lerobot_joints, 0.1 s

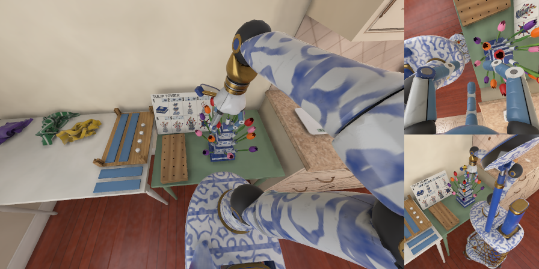R joints -30 -22 -17 115 1 84 60, 300 60 499, 0 13 -99, 70 -71 -10, 50, tips 0 -33 146, 28 16 147, -29 17 146. Torso joints 593. Base. Camera 11 146 866, 57 -4 -82, -7 -100 0
{"j1.pos": -30.5, "j2.pos": -21.6, "j3.pos": -16.7, "j4.pos": 115.4, "j5.pos": 1.3, "j6.pos": 83.6, "j7.pos": 60.4, "grip.pos": 36, "thumb_x.pos": 0.0, "thumb_y.pos": -33.1, "thumb_z.pos": 146.3, "index_x.pos": 28.5, "index_y.pos": 16.5, "index_z.pos": 146.6, "middle_x.pos": -29.3, "middle_y.pos": 16.7, "middle_z.pos": 146.3, "t1.pos": 592.5, "forward.pos": 0.0, "left.pos": 0.0, "turn_left.pos": 0.0}

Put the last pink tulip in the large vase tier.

{"j1.pos": -30.6, "j2.pos": -21.2, "j3.pos": -16.4, "j4.pos": 113.8, "j5.pos": 1.8, "j6.pos": 85.0, "j7.pos": 60.7, "grip.pos": 36, "thumb_x.pos": 0.0, "thumb_y.pos": -33.1, "thumb_z.pos": 146.2, "index_x.pos": 28.5, "index_y.pos": 16.6, "index_z.pos": 146.6, "middle_x.pos": -29.4, "middle_y.pos": 16.7, "middle_z.pos": 146.2, "t1.pos": 592.5, "forward.pos": -0.1, "left.pos": 0.0, "turn_left.pos": 0.0}
